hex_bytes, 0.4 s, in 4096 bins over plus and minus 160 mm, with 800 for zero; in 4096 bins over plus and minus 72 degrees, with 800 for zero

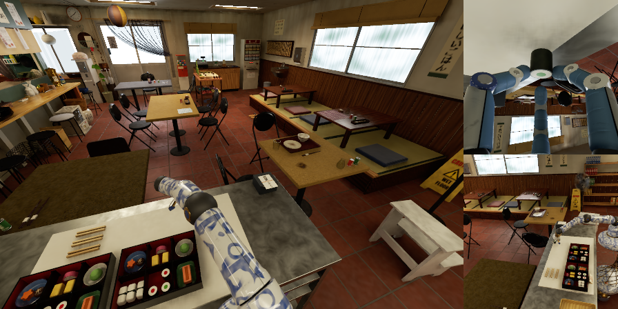R -208 731 685, 35 81 47, -44 -30 85, 29, tips 0 -23 147, 20 13 146, -17 10 145. Base. Camera 1597, 0 55 84, 100 0 0

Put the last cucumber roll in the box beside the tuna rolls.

87762A4757B190A629E74800800800800800800800800800800800800
